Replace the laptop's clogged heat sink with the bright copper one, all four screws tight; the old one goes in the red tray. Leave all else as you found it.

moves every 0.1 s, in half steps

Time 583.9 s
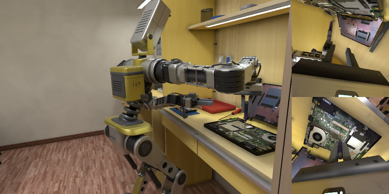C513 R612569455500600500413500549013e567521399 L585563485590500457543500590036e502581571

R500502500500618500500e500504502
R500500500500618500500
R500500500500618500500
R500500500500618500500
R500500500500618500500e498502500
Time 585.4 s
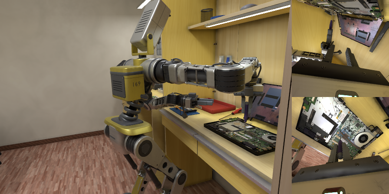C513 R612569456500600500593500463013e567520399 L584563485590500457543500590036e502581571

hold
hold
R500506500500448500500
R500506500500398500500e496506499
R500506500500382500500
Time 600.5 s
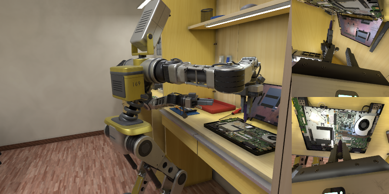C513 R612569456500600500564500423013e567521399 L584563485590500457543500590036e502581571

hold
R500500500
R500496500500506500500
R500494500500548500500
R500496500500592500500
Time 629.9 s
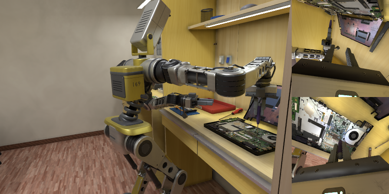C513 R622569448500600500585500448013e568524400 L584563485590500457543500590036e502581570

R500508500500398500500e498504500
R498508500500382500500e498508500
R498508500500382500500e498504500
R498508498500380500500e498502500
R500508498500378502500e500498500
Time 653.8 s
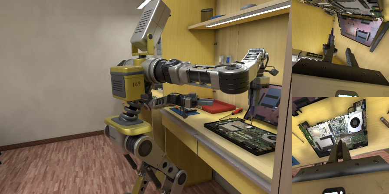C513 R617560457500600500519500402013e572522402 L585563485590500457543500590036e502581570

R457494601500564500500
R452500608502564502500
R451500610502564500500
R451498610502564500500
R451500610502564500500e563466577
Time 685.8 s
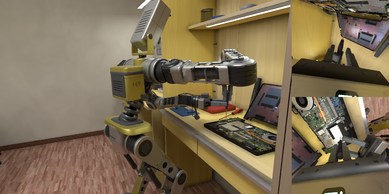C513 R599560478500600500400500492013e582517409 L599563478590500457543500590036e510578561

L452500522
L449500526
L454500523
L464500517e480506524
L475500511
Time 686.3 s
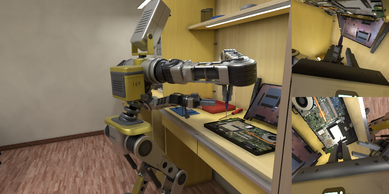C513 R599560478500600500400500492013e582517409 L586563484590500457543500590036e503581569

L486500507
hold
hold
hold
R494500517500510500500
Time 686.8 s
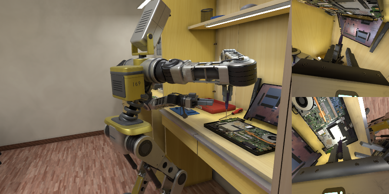C513 R599560478500600500400500494013e582517409 L585563485590500457543500590036e502581570

R488498538500518500500
R477498569500522500500
R470500592502522500500
R464500607502522500500
R463500615500522500500e563458616
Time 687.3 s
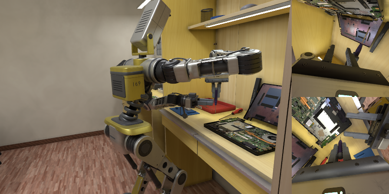C513 R593560498500600500401500512013e595510426 L585563485590500457543500590036e502581570

R460500616500522500500e551458624
R460498616502522500500e536464625
R462498617502522500500e523470628
R462500617502522500500
R462500617502522500500
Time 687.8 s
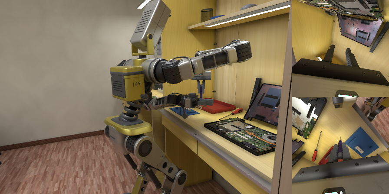C513 R581560533500600499406500534013e604501462 L585563485590500457543500590036e502582570

R462498617502522500500
R462500617502522500500
R463500615502522498500e466490617
R466504609502522498500
R470512600502522500500
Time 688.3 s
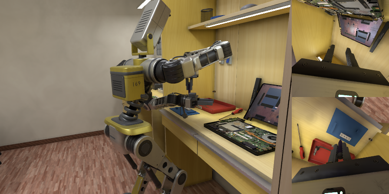C513 R570560564500600500415500553013e598499495 L585563485590500457543500590036e502581570

R477528575502522500500
R486538552502524498500
R495536532500524498500
R498526518500520500500
R498514508500512500500
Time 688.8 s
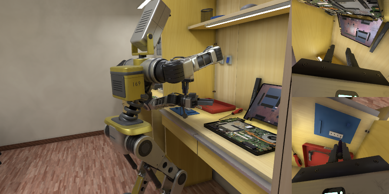C513 R567569575500600500428500569013e592504508 L585563485590500457543500590036e502581570

hold
hold
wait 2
R502506500
R500512500
R500510500
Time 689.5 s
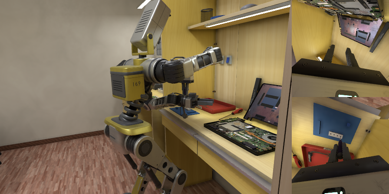C513 R567570575500600500428500570013e591505508 L585563485590500457543500590036e502581570

R500504500
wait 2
R500500500
R500498500
R500492500
R500488500
R500482500e499486496
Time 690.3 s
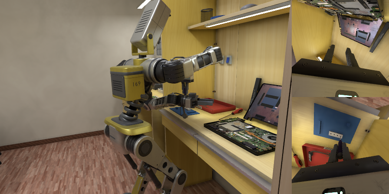C513 R567569575500600500428500570013e591505508 L585563485590500457543500590036e502581570

R500478500e496482499
R500480500
R500484500
R500490500
R500496500
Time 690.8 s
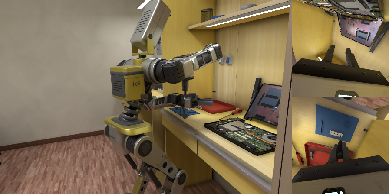C513 R567564575500600500428500570013e591501508 L585563485590500457543500590036e502581570

hold
hold
R507488487502472500500
R515478470502446500500
R525478442500436500500 L500500500
R536484418498436500500e540492421
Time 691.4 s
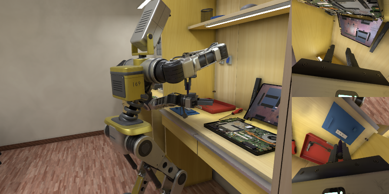C513 R571560566500600501407500537013e595501501 L585563485590500457543500590036e502581570

R545490399498436500500e542494403
R549496390498436500500e540506390
R549500390500436500500e532510384
R549502388498436502500
R549500388498434500500
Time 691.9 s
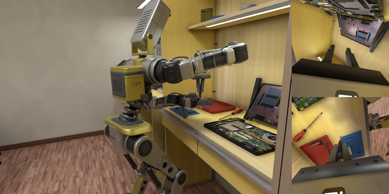C513 R584560536500600501403500476013e605502470 L585563485590500457543500590036e502581570

R549500388498434500500
R549500388498436500500
R549500388498436500500
R551502390498436500500e465518382
R551502390498436500500
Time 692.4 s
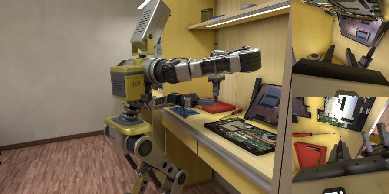C513 R598560505500600501434500425013e600509436 L585563485590500457543500590036e502581570

R549500390498434500500
R549500388498434500500
R549500390500434500500
R548500392500436500500
R547502396498436500500
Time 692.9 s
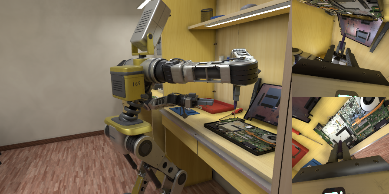C513 R611560475500600501490501401013e584517411 L585563485590500457543500590036e502581570

R541510405498434500500
R532524427500434500500
R523536450500434498500
R515534470498434498500
R508524481498438500500
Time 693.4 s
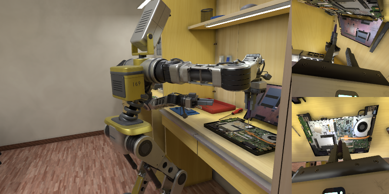C513 R618566459500600500544500410013e573520403 L585563485590500457543500590036e502581570

R504512493500462500500
hold
R500500500500498500500
hold
hold
R500500502500488500500
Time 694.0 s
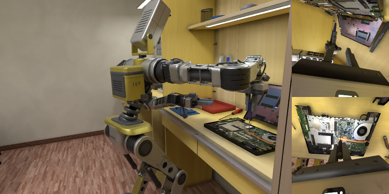C513 R618568458500600500559500419013e573520403 L585563485590500457543500590036e502581570

R500500502500480500500e500506502
R500506502500486500500
R500512500
R500510500
hold
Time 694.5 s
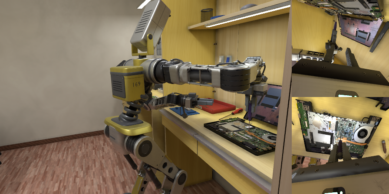C513 R618569459500600500567500425013e573520403 L584563485590500457543500590036e502582570

R500506500
hold
R500506500500508500500
R500506500500550500500
R500506498502594500500
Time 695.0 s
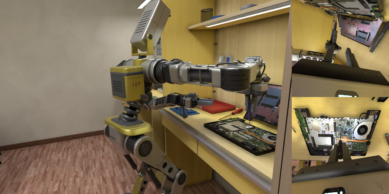C513 R618569459500600500546500411013e573520403 L584563485590500457543500590036e502582570

R500506498502614500500
R502506498500618500500
R502506500500620500500
R500506498500620500500e498506500 Le500498500
R500506498500620500500
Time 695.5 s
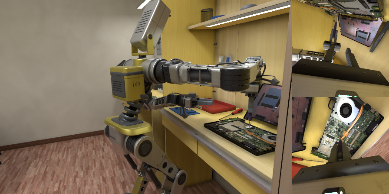C513 R618569458500600500450500413013e573520403 L584563485590500457543500590036e502582570

R500506498500620500500
R500506498500620500500
R500506498500620500500
R498506498500620500500
R498506498500620500500e494506499
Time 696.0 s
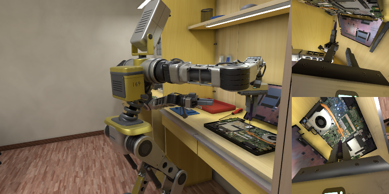C513 R618569458500600500400500508013e573520403 L584563485590500457543500590036e502582570

R498506500500620500500
R498506500500620500500
R498506500500620500500
R500506500502620500500
R500506500500620500500
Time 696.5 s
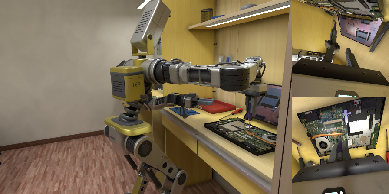C513 R618569458500600500475500597013e572520402 L584563485590500457543500590036e502582571

R500506500500620500500e500506500 Le500498500
R500506500500620500500
R500506500500620500500
R500506500500620500500
R500506500500620500500
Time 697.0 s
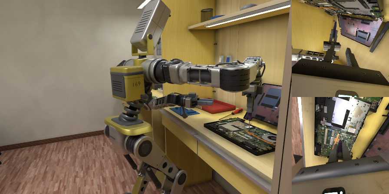C513 R618569458500600500568500573013e573520403 L584563485590500457543500590036e502582571

R500506500500620500500
R500506500500620500500
R500506500500620500500e500506500 Le500498500
R502506500500612500500
R502506500500570500500
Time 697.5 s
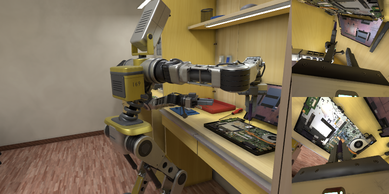C513 R618569459500600500594500466013e573521403 L584563485590500457543500590036e502581571

hold
R500500500
R500496500500494500500
R500494500500452500500
R500496500500406500500
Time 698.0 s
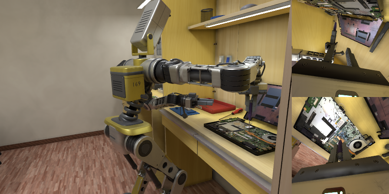C513 R618568459500600500597500477013e573521403 L585563485590500457543500590036e502581571

R500500500500386500500
R500500500500384500500
R498500500500382502500
R500500500500382500500e498504502
R500500498500382500500
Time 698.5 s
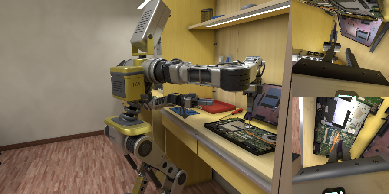C513 R618569459500600500555500583013e573520403 L585563485590500457543500590036e502581571

R500500498500382500500
R500500498500382500500
R500500500500382500500
R500500500500382500500e500506500 Le500498500
R500500500500382500500
